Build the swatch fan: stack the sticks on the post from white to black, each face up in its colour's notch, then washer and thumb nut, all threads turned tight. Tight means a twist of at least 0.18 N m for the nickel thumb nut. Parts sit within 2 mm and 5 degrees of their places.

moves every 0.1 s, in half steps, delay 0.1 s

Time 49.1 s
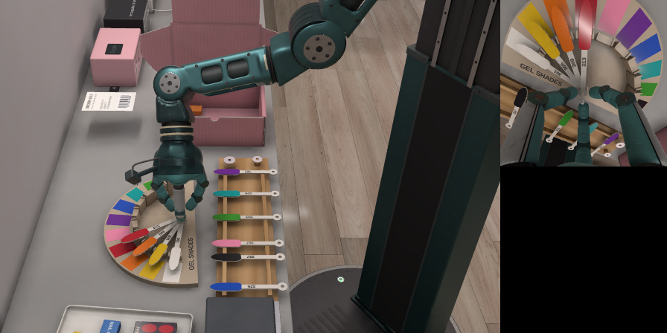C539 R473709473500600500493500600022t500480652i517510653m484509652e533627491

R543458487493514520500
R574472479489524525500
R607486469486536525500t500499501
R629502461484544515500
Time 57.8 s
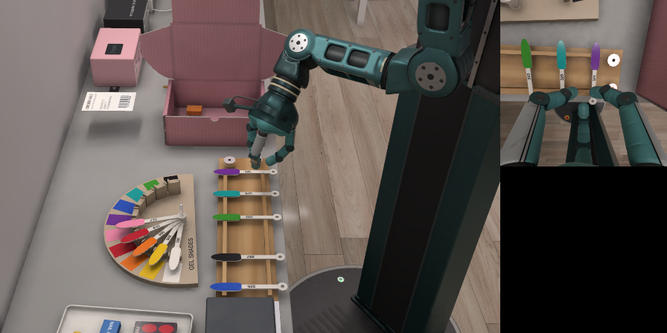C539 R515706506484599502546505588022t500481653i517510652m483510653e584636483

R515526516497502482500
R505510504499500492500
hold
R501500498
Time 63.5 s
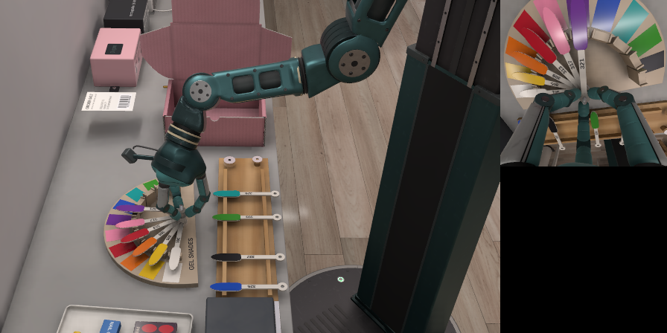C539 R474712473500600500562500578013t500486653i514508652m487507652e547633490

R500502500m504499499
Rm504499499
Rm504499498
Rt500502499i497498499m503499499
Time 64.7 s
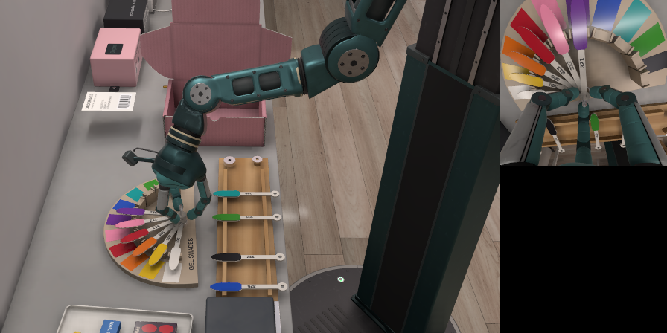C539 R474712473500600500562500578021t500482653i518510653m484509653e547633490

R504464498499500504500t500499500
R509448492499498510500i499500500
R530452478494496522500m500500499
R555466458491496532500
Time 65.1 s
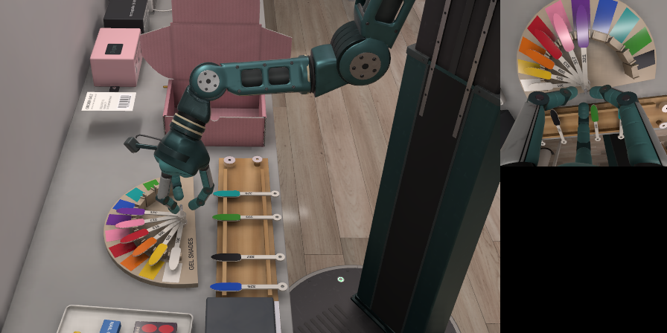C539 R475704471494600499561505579023t500480653i517510652m483510653e552634490

R579482437487494534500
R596494424484490531500
R602500419484490518500
R601504418487490502500
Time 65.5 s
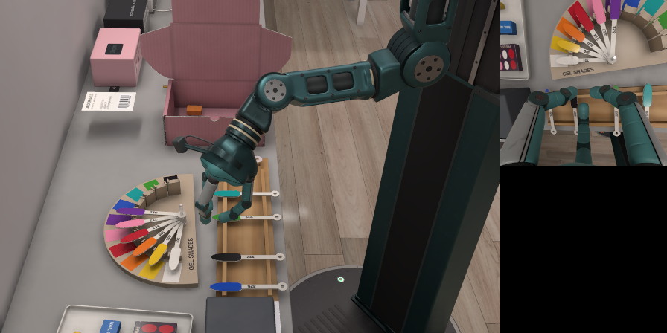C539 R493700457472595488553526581023t500480653i517510652m483510652e578637492

R598518415495490485500
R592532416504490471500
R580548427511490467500
R561556442514492469500
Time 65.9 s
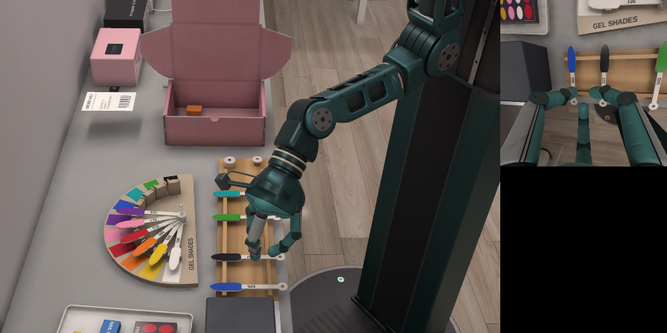C539 R513705439485598486550520584023t500480653i517510652m483510652e584636499

R539544465511496478500
R516524485506498487500
R505510497502500494500
hold
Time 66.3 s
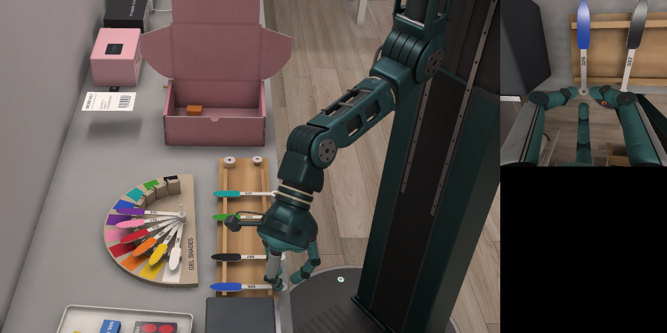C539 R521713433500600493550506586023t500480653i517510652m483510652e577637495

hold
hold
R498508499
R498516499500498500500
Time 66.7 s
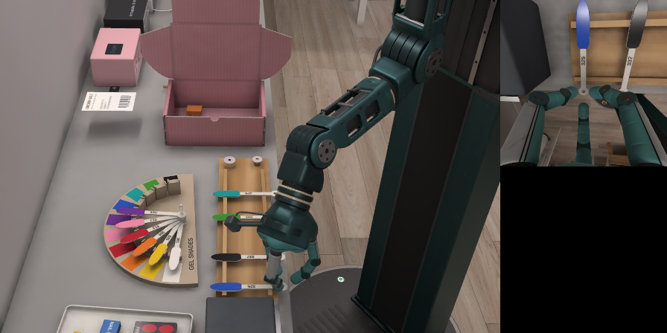C539 R521713433500600493550506586023t500480653i517510652m483510652e576637495

R498518499
R500518500
R498514499
R498510499
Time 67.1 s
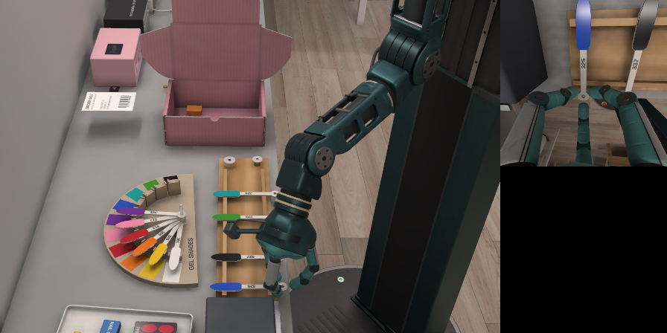C539 R521717433500600493549506587023t500480653i517510652m483510652e575637494

hold
hold
hold
Rt500505500i496498500m504498500
hold
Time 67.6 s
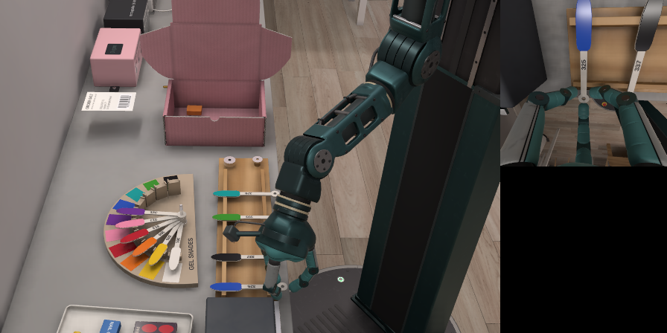C539 R521718432500600493549506587022t500480653i517510652m483510652e574637493

Rt500505500m504498500
Rt500505500i496498500m504498500
Rt500502499i498499499m502499499
Rt500503498i496498498m504498498
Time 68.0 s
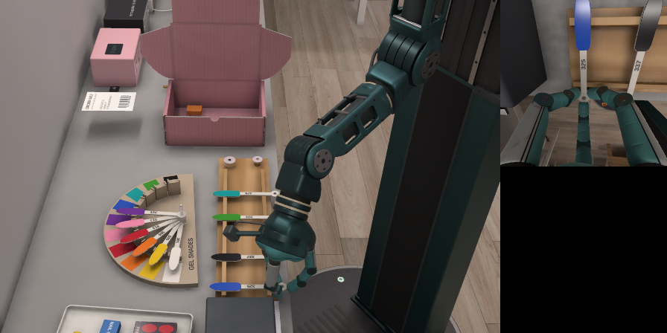C539 R521718432500600493549506587014t500485653i514508653m486508653e574637493

R500498500m504498497
R500492500
R496476505496502505500
R488456514492504509500
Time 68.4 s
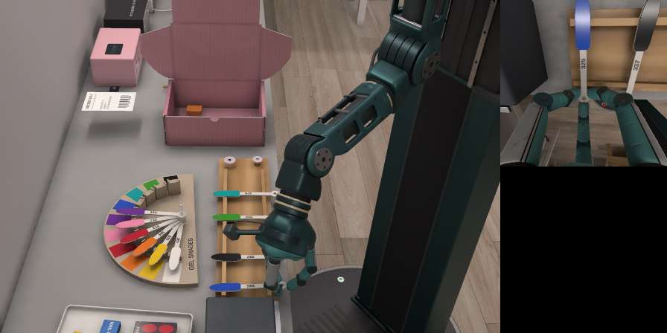C539 R520717432499600492549507587014t500485652i514508652m487508652e575637493

R471438530488508516500
R449422549486514525500
R432422563488518529500
R420436571492522527500
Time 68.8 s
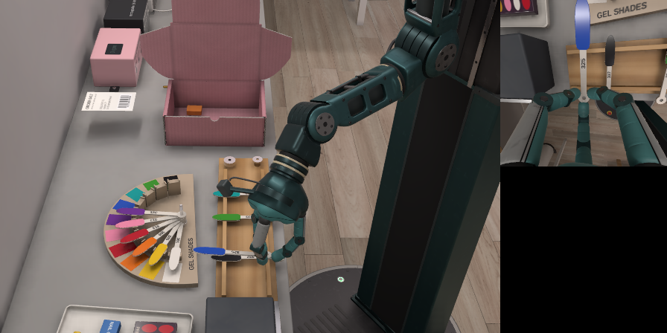C539 R512702440484597484554522581014t500485652i514508652m487508652e583636499

R413458575497522519500
R410480576503522508500
R409498574508522494500
R409514574511522481500
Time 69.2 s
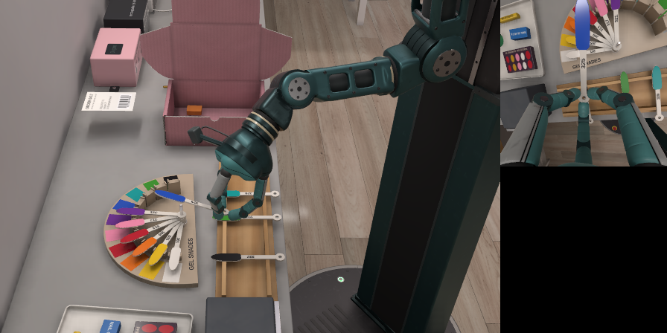C539 R493694457471595487564529571014t500485652i514508652m487508652e585636495

R415526570514520472500i496498498
R427540559513518466500m503499500
R446540541511512470500
R470526522506506478500
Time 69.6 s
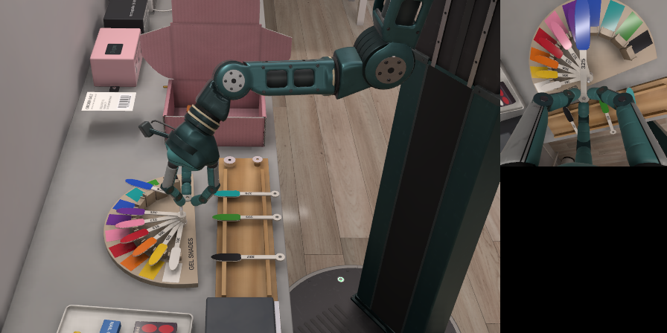C539 R476701471492600498577508563014t500485652i514508652m487508652e562636490

R489514509503504487500
R500508503
R503508500
R501506498m504499498
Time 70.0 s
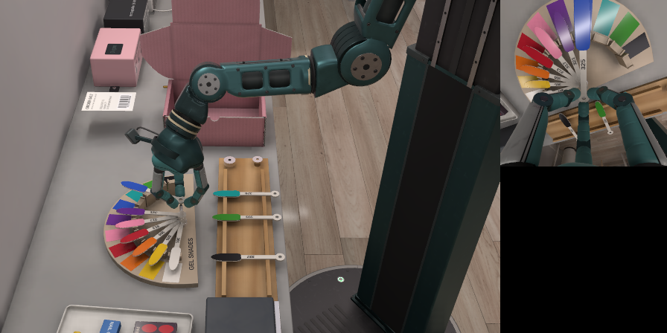C539 R474704473500600500579500561014t500485652i513508652m487508653e552634489

R498504499
hold
hold
hold
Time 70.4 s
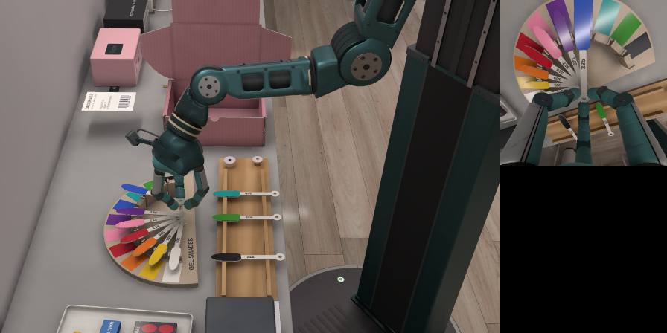C539 R474705473500600500579500561014t500485652i514508652m487508652e552634489

hold
R500502500500502500500
R500506500500504500500
R500508500
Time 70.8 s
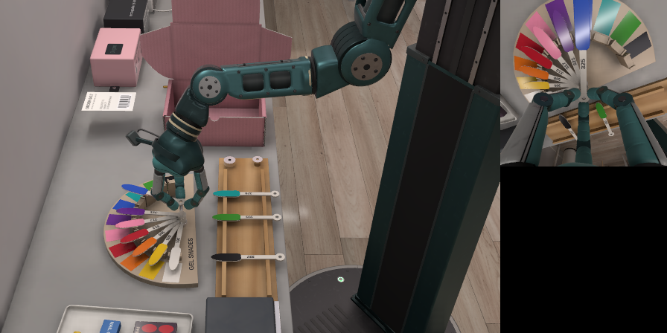C539 R474706473500600500580500560014t500485652i514508652m487508652e552634489

R501508498
R500508500
R500510500
R500514500
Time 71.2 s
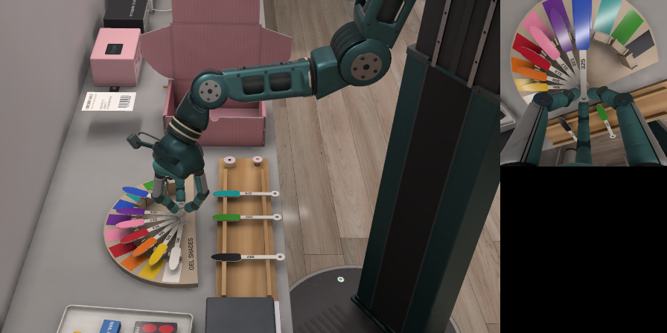C539 R474708473500600500580500560014t500485652i514508652m487508652e552634489

R500516500
R500516500
R500512500
R500508500
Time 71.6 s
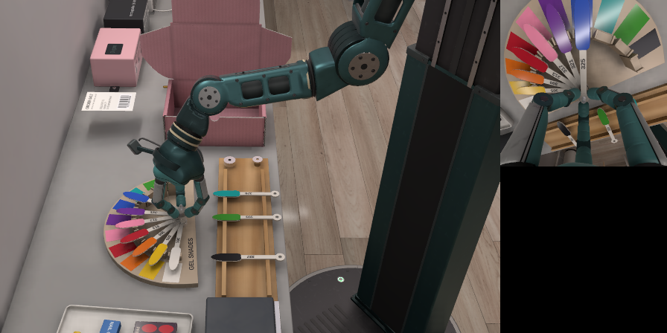C539 R474711473500600500580500560014t500485652i514508652m487508652e551634489

hold
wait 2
Rt500501499i498499499m502500499
R500502500t500501500i499500500m501500500
R500504500t500499500i501500500m499500500
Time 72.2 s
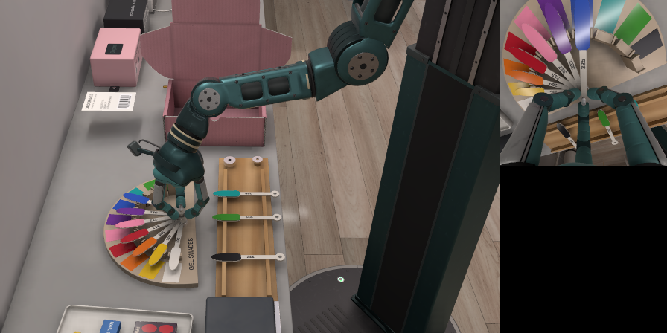C539 R474712473500600500580500560014t500485652i514508652m487508652e551634489

Rt500498500i502501500m498501500
Rt500497500i502501500m498501500
R500498500t500497500i502501500m497501500
R500492500t500497500
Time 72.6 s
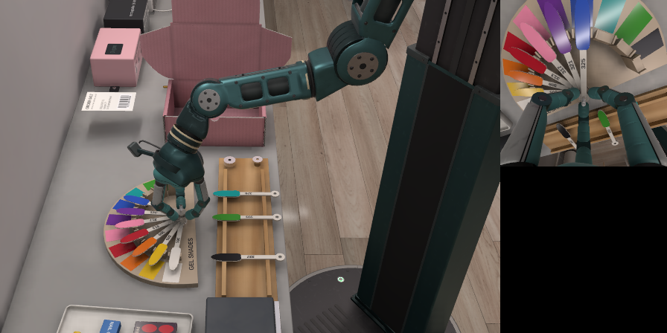C539 R474712473500600500580500560018t500483652i515509652m485509652e550634489

R500484500
R504466501500500503500
R512452505499498507500
R541456517497490519500
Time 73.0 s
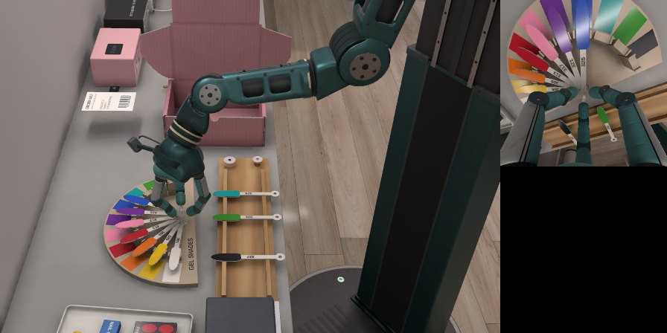C539 R474708473499600500580501560022t500480652i517510653m483510653e553635489

R573470532496482529500
R604486545501474530500
R620498551504470522500
R623514554509470505500
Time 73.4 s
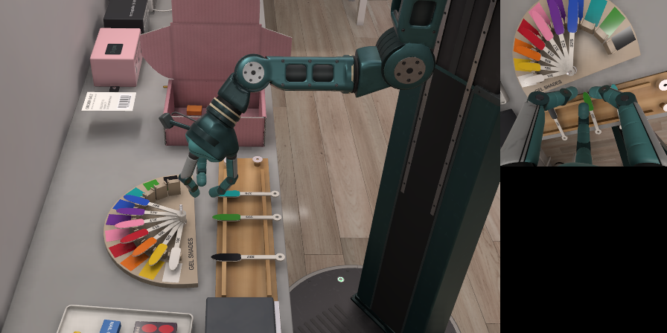C539 R488701479482598497571515569022t500480652i517510653m483510653e576637491

R617532552511470488500
R601548546510472474500
R582556537505478467500
R550542525502486473500
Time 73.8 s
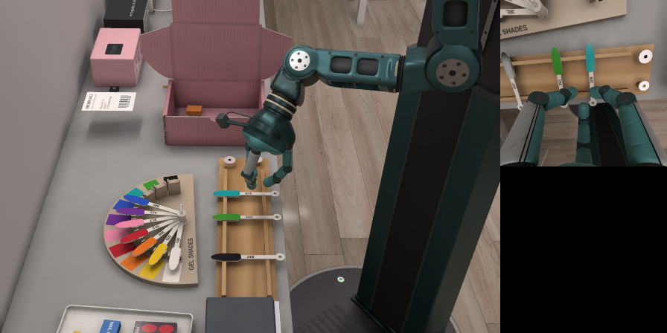C539 R513707490487599499554508584022t500480652i517510653m483510653e591635485

R519524511502494486500
R505512504
R502504501500500497500
hold
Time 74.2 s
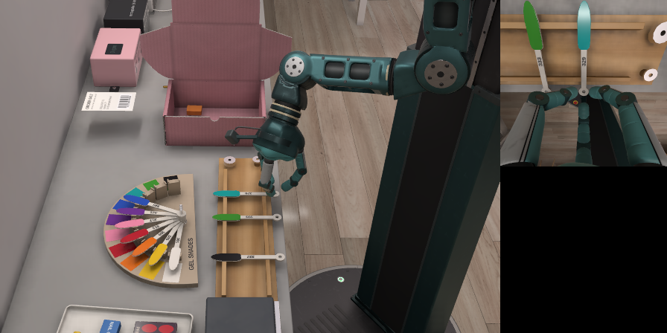C539 R520713493499600500549500587022t500480652i517510653m483510653e588635485

hold
R498508499
R498516499
R500518500
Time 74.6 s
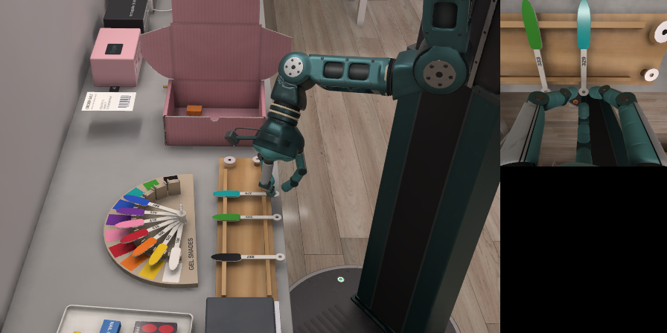C539 R520714493500600500549500587022t500480652i517510653m483510653e587635485

R500518500
R500514500
R500510500
hold
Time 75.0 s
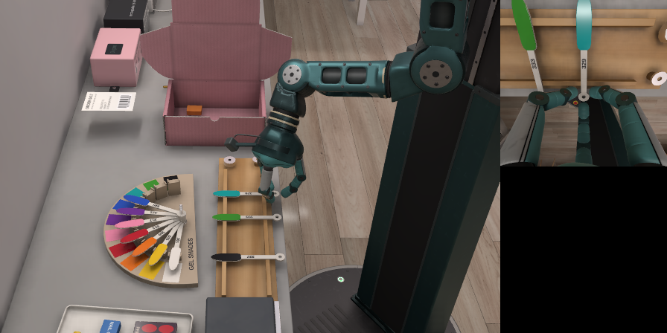C539 R520717493500600500549500587022t500480652i517510653m483510653e586636486

hold
hold
Rt500505500i495497500m505497500
hold
Rt500505500i495497500m505497500
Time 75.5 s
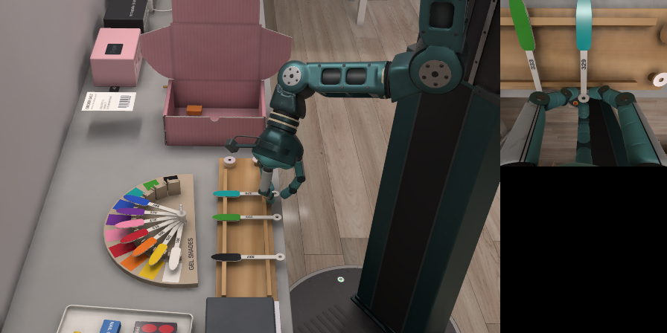C539 R520718493500600500549500587018t500483652i515509653m485509653e585636486

Rt500501500i499499499m501499499
Rt500503498i495497497m505497497
hold
R500496500
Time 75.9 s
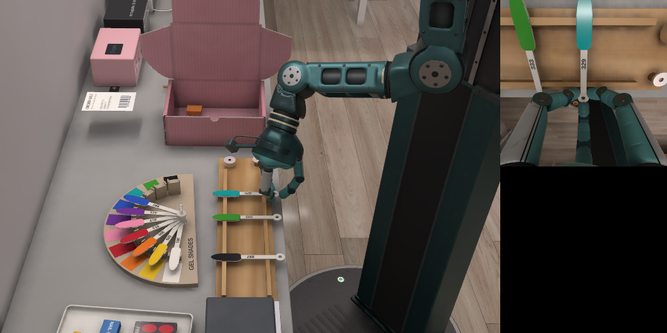C539 R520718493500600500549500587014t500484652i513507652m487508652e585636486

R500490500m504498498
R488474495502506504500
R468450485499516510500
R437436472498528514500
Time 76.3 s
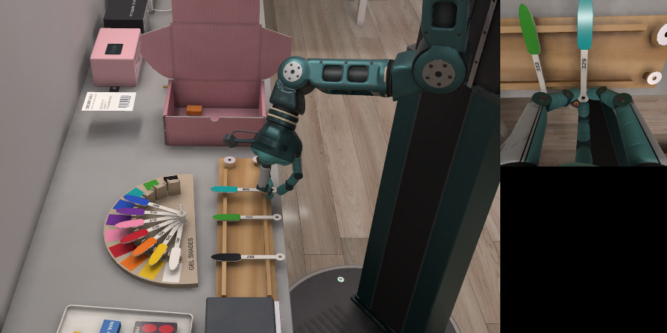C539 R518714493498600500552501585014t500484652i513507652m487507652e587635485

R404436458495542514500
R383450448494550510500
R376472445493554502500
R376490445494554495500
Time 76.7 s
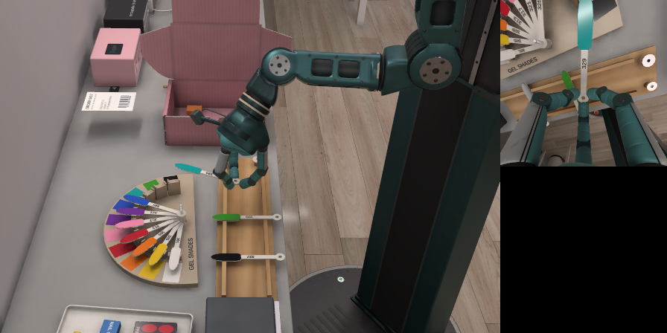C539 R497702483490599500576508564014t500484652i513507652m487507652e583636490

R383504448495550488500
R414510459498538487500
R452512476501522490500
R484512491500510494500
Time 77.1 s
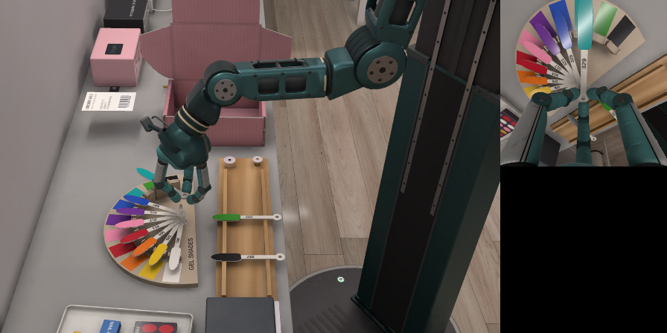C539 R474703473498600500593502536014t500484652i513507652m487507652e559636489

R498508499
R502506501
R502506501500500500500
R500506500
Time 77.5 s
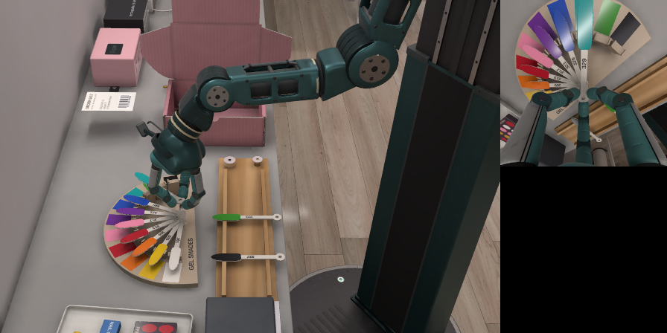C539 R474705473500600500594500534014t500484652i513507652m487507652e555635488

hold
hold
hold
hold
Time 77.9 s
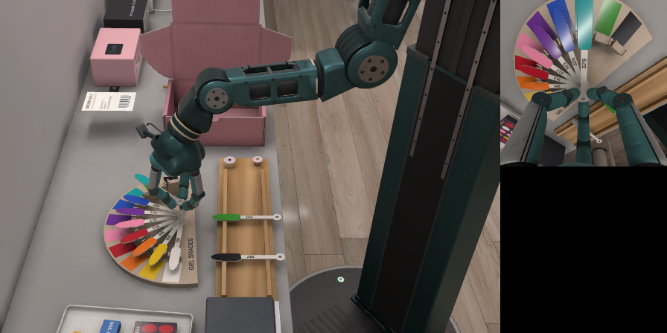C539 R474705473500600500594500534014t500484652i513507652m487507652e554635488

hold
R500502500500498500500
R500506500500496500500
R502508501500496500500i496496498m503497499
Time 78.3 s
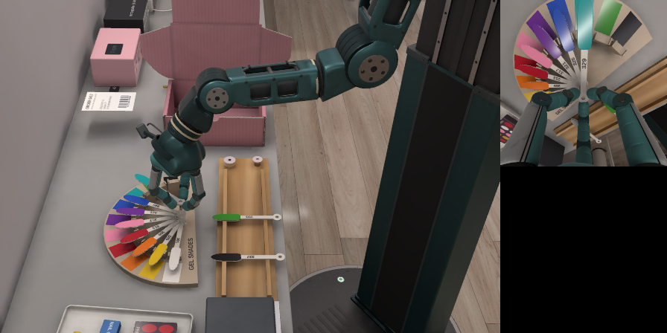C539 R474706473500600500594500535014t500484652i513507652m487507652e554635488

R500508500i496496498m503497499
R500508500i497496498m503497499
R500510500i497497498m503497498
R500516500i497497498m503497498
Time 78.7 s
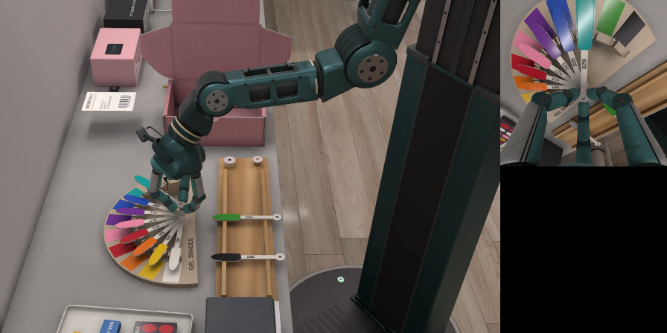C539 R474707473500600500593500536014t500484652i513507652m487508653e554635488

R500520500i497497498m503497498
R500514500i497496498m503497498
Ri497496498m503497498
Ri497496498m503497498
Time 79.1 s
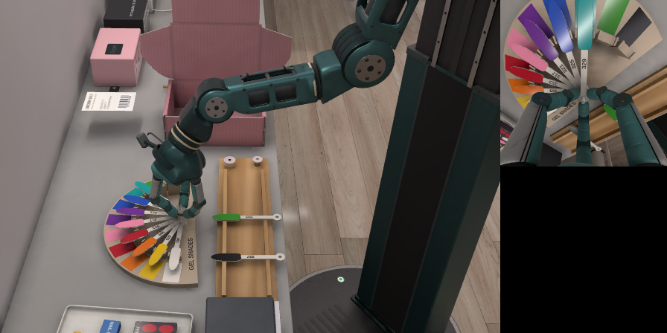C539 R474711473500600500593500536014t500484652i513507652m487507652e553635488

Rt500504499i497496499m503497499
Rt500503499i498497499m502498499
R500502500t500501500i499499500m501499500
Rt500499500i500500499m500500499
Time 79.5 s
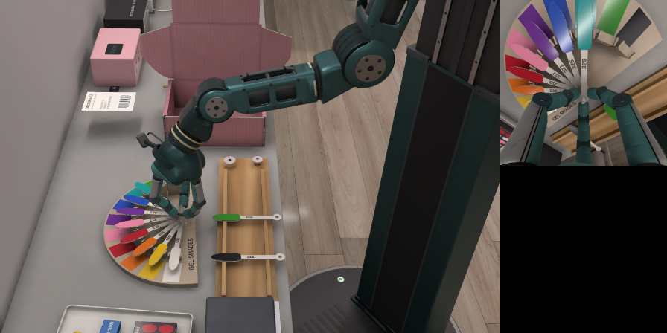C539 R474711473500600500593500536014t500484652i513508653m487508653e553635488

R500502500t500498500i501501500m499501500
R500502500t500498499i502501499m498501499
Rt500498500m498501500
R500498500i502501500m498501500
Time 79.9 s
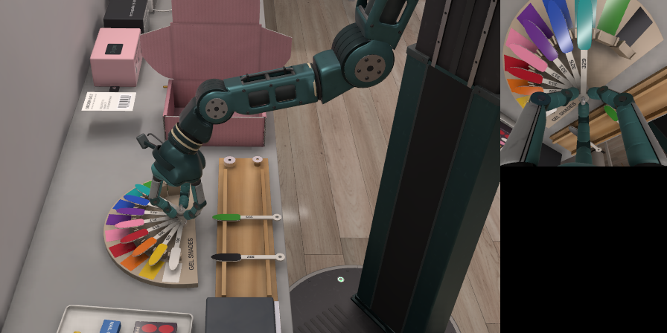C539 R474711473500600500593500536017t500482652i515508652m485508652e553635488

R500492500i502501500m498501500
R503484500t500499500
R504466501499498504500
R510448501499492510500
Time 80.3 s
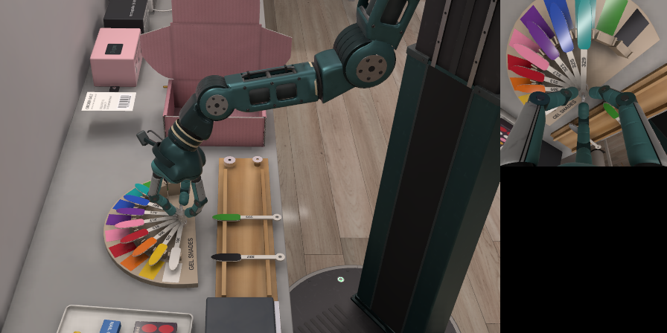C539 R474708473499600500593501536021t500481652i516509652m484510652e554635488

R526440504499476520500
R544446507499458528500
R560464507504442532500
R569484510508434531500
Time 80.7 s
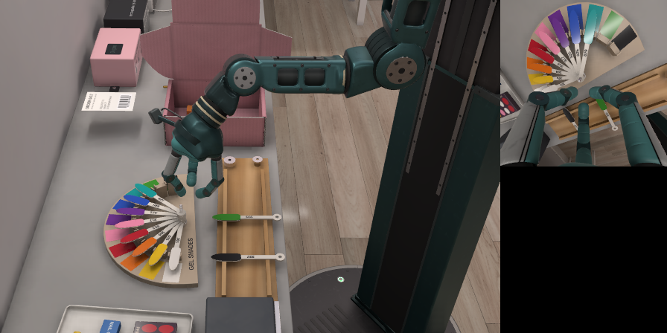C539 R480697474483598497581516557022t500480652i517510652m483510652e567637491

R570502508513430519500
R568516507517428504500
R564540506518428489500
R560560507518430476500
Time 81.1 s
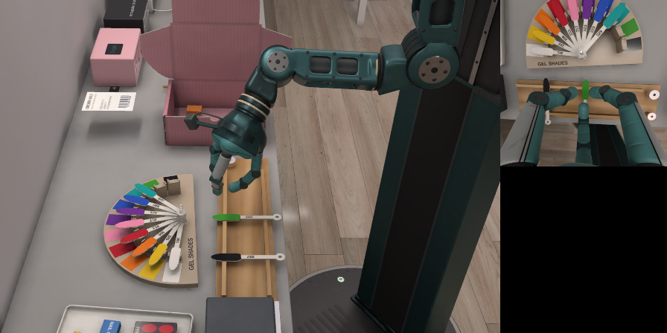C539 R496698476475597495539515591022t500480652i517510652m483510652e582636491

R550566507515442471500
R537560506512456471500
R523542504507474477500
R510522501503490487500
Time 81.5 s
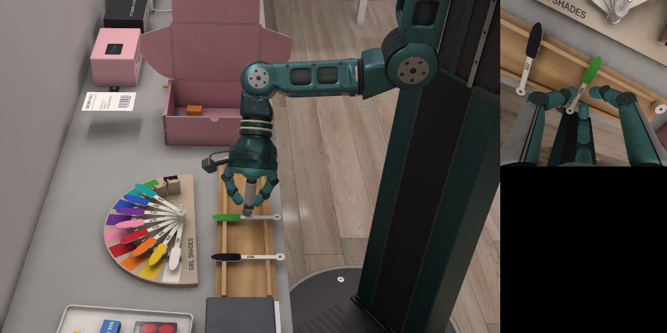C539 R506711477496600499502501600022t500480652i517510652m483510652e574637491

R503508500502498494500
hold
hold
R497506500
